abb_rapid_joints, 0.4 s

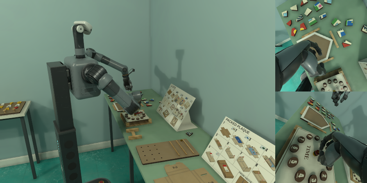R joints 37 22 -67 89 34 -46 12, 507 97 72, 1 1 -100, 51 86 1, 0, tips 18 37 106, 25 54 107, 6 44 68, -13 41 60. L joints 72 77 -94 90 103 -53 111, 601 355 191, 8 -70 -71, -8 -71 70, 14, tips 17 -25 107, 26 -68 109, 6 -44 74, -13 -40 67. Torso joints 789. Base. Camera -292 -1381 830, 46 83 -32, 87 -49 -2
T_ROB_R: MoveAbsJ [36.7,21.8,-66.8,88.9,34.3,-46.4,12.3], vmax, fine, tool0;
T_ROB_R: g_MoveTo 0.0;
T_ROB_R: Set_thumb [17.7,37.4,106.3];
T_ROB_R: Set_index [24.6,54.0,107.4];
T_ROB_R: Set_middle [5.6,44.1,68.4];
T_ROB_R: Set_ring [-13.3,40.5,60.3];
T_ROB_L: MoveAbsJ [71.9,77.1,-94.5,89.6,102.7,-52.7,111.1], vmax, fine, tool0;
T_ROB_L: g_MoveTo 14.4;
T_ROB_L: Set_thumb [17.0,-25.0,107.3];
T_ROB_L: Set_index [25.9,-67.7,108.5];
T_ROB_L: Set_middle [5.6,-44.1,74.4];
T_ROB_L: Set_ring [-13.1,-40.2,66.8];
Set_torso [789.0];
Set_base [0.0,0.0,0.0];

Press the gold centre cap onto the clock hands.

T_ROB_R: MoveAbsJ [38.7,23.0,-65.7,88.3,38.1,-46.5,9.9], vmax, fine, tool0;
T_ROB_R: g_MoveTo 0.3;
T_ROB_R: Set_thumb [17.0,34.1,107.5];
T_ROB_R: Set_index [24.6,58.2,108.9];
T_ROB_R: Set_middle [5.6,44.1,74.3];
T_ROB_R: Set_ring [-13.3,40.5,66.3];
T_ROB_L: MoveAbsJ [71.9,77.3,-94.5,89.9,102.6,-52.6,111.3], vmax, fine, tool0;
T_ROB_L: g_MoveTo 14.1;
T_ROB_L: Set_thumb [16.9,-25.0,107.3];
T_ROB_L: Set_index [25.6,-67.0,108.5];
T_ROB_L: Set_middle [5.6,-44.2,74.0];
T_ROB_L: Set_ring [-13.1,-40.2,66.9];
Set_base [0.0,-0.2,0.0];
